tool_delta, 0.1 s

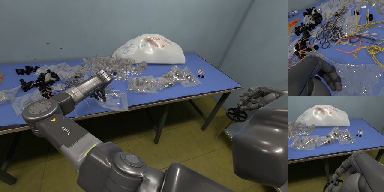R 403 314 345, -56 82 11, 20 0 98, 2, tips 15 35 124, 16 60 125, 6 45 63, -15 127 112, -22 41 51. L -236 576 619, 9 100 3, 88 -7 -48, 24, tips 13 -6 125, 21 -40 114, 4 -50 122, -9 -31 73, -21 -38 54. Camera 633, 6 65 75, 100 -9 0

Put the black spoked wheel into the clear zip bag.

R500500500500500500498t502513496i502488496m500500500r500500500l500500500 L499500497500500500501t500500500i500500500m500499500l500500500
